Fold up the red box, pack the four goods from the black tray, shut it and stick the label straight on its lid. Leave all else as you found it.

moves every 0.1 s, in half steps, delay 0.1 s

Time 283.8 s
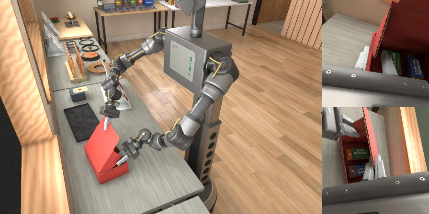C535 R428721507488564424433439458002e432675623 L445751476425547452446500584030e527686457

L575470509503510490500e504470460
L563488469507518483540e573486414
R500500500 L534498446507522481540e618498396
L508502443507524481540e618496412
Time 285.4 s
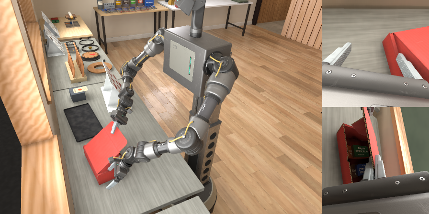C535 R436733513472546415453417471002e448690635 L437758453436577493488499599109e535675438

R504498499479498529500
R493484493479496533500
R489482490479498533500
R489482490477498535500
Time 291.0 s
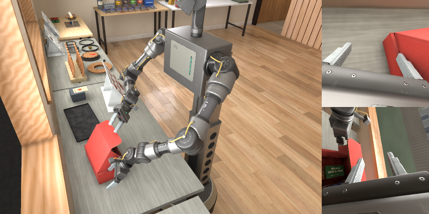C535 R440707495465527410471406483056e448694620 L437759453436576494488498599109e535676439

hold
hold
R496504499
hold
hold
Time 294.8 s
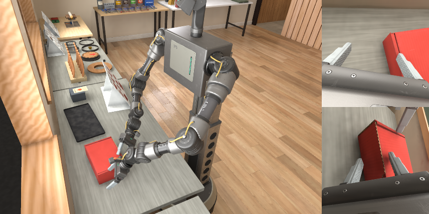C535 R448765499473550418447421469062e464705614 L437759453436576494488498599109e535676439

hold
R508464511 L503490496e497488492
R512430526500502500500 L505470495e503478480
R478420539500504502500 L511458496496502497500e510474473
R439436546499504504500e450462551 L520458503498506498460e516476472
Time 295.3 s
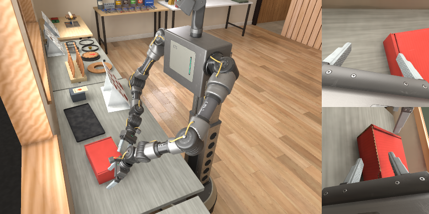C535 R449761500473551418447421469061e462703619 L438758452436577493488499599109e536674437

R410442549499506504500 L531470509498508498460e524480471
R408446547499506504500 L539482510498510498460
R406446547499506504500 L547488513501512496460
R408446549499506504500 L550486516501514496460
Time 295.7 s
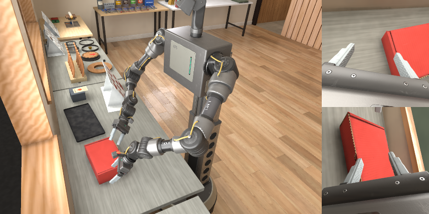C535 R437747510469550419447420471061e452695629 L443750453437577495492500600096e540670431

R413444552499506504500 L550486517501514496460
R417442554499506504500 L550486518501514496460
R430438562499508506500 L548486515501514496460
R439430570499510506500 L548486515501514496460e527480480
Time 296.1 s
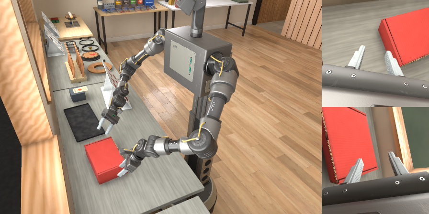C535 R416734522463549421449418473061e444685639 L454747457439579502503500600041e548667426

R449428573499510506500 L548486515501512496500
R450426576499510506500 L548486515501512496500
R450428576499510508500e489434563 L548486515501514496500
R449428573499510508500 L544486515501512496500
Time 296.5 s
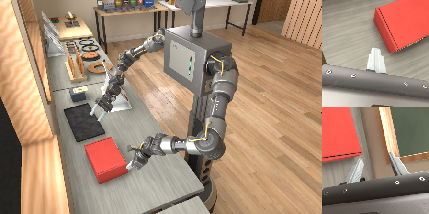C535 R404719537455547424451416478061e441673653 L464744460442581507512500599000e554664422

R447428573499510506500 L529492508500508498500
R450430576499510506500
R451434584499512508500
R454444590499514510500
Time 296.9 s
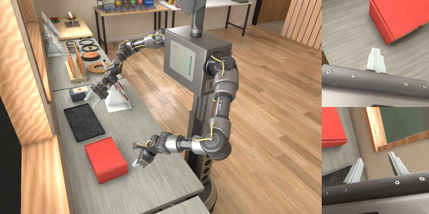C535 R394704553448544427453414481061e441659666 L470742462443582511518500598000e558662420

R457456599499516510500
R462466606498518512500
R464468608498518512500
R464468608500518512500
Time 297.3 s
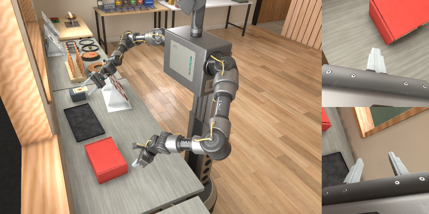C535 R385695573437539433458410487061e446646678 L470742462443582511518499598000e558662420

R462468608500518512500 L500500500
R464470608498520512468
R475478612498522514500
R487486615498524516500
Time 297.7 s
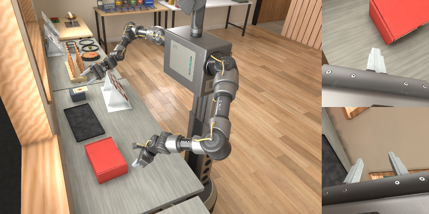C535 R378689593427534441463407492061e451633687 L470742462443582511518499598000e558662420

R495492618500524516500
R499494619500526516500
R501496619498526516500
R501498619497526518500
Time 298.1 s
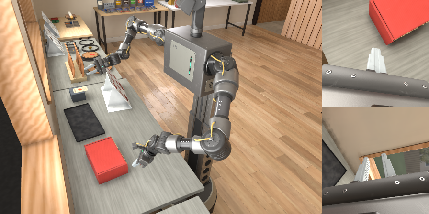C535 R376686617415525453472404498029e455624690 L470742462443582511518499598000e558662420

R500498621497528518500
R503498614498526516500
R504500571499516510500
R502502527
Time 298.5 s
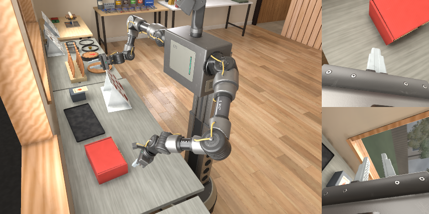C535 R376685645405513471485401504029e456623691 L470742462443582511518499598000e558662420

R500502502
hold
hold
hold
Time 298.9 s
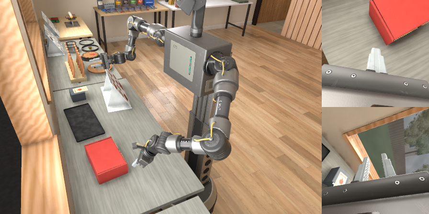C535 R376685648404511474487401505029e457623691 L470742462443582511518499598000e558662420

hold
R502500502 L502500498
hold
R502500500
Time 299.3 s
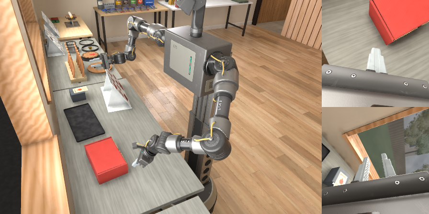C535 R376685648404511474487401505029e457623691 L470742462443582511518499598000e558662420

hold
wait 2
B500500501
B498500505
B495500511
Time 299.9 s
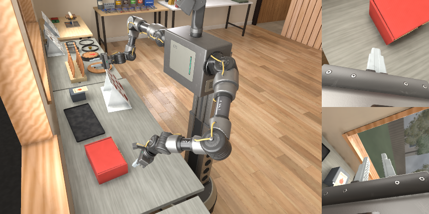C535 R376685649404511474487401505029e457623691 L471742462443582511518499598000e559662420

B492500517
B490500523
R502498498 L504498499 B487500528
B484500534
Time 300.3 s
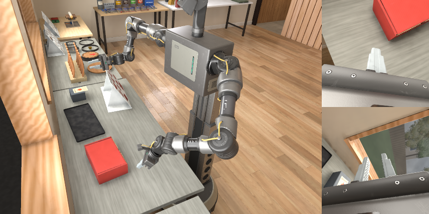C535 R375685643405511470487401504029e453623688 L476742460443582509514499599000e568662421

B482499539
B480499545
R502498499 B478499548
L502500501 B476499552
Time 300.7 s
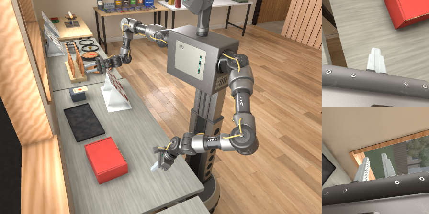C535 R374685626409511460487401503029e446623679 L495742455443582502503499600000e592662428

B474499557
R500500500 B472498563
B470498566
R501498498 B468498569
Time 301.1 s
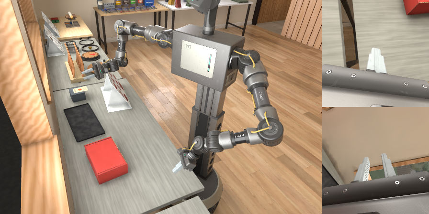C535 R376685597418511443486401500029e437624664 L527742453443582491484499599000e625662443

L502498501 B467498571
B466497576
B465497577
B463497579
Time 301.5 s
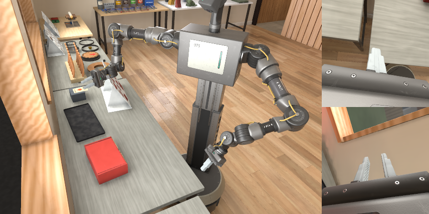C535 R385685565433511427487401497029e430624644 L565742458446582479463499593000e662662469

B463497579
B462497583
L501500502 B462497584
B462497583
